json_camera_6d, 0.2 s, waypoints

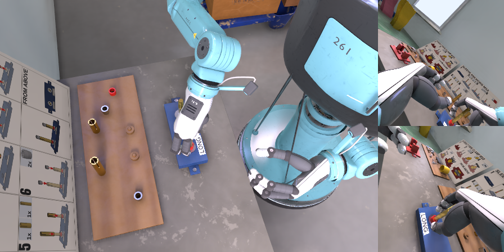R 2 36 734, -3 48 87, -56 72 -42, 28, tips 15 25 124, 24 68 125, 6 68 125. L 139 75 636, -93 -35 15, 38 -82 43, 31, tips 15 -23 124, 21 -70 125, 4 -70 125. Base. Camera 720, 3 -45 -89
{"right": {"position": [0.002, 0.036, 0.734], "rotation": [0.831, 0.500, -0.245, -0.556, 0.718, -0.420], "gripper": 0.028, "thumb": [0.015, 0.025, 0.124], "index": [0.024, 0.068, 0.125], "middle": [0.006, 0.068, 0.125]}, "left": {"position": [0.139, 0.075, 0.636], "rotation": [0.025, -0.455, -0.890, 0.378, -0.820, 0.430], "gripper": 0.031, "thumb": [0.015, -0.023, 0.124], "index": [0.021, -0.070, 0.125], "middle": [0.004, -0.070, 0.125]}, "base": [0.000, 0.000, 0.000]}

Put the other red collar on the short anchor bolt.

{"right": {"position": [0.003, 0.023, 0.707], "rotation": [0.831, 0.500, -0.245, -0.556, 0.718, -0.419], "gripper": 0.028, "thumb": [0.015, 0.025, 0.124], "index": [0.024, 0.068, 0.125], "middle": [0.006, 0.068, 0.125]}, "left": {"position": [0.139, 0.075, 0.637], "rotation": [0.015, -0.461, -0.887, 0.379, -0.819, 0.432], "gripper": 0.031, "thumb": [0.015, -0.024, 0.124], "index": [0.021, -0.069, 0.126], "middle": [0.004, -0.070, 0.125]}, "base": [0.000, 0.000, 0.000]}
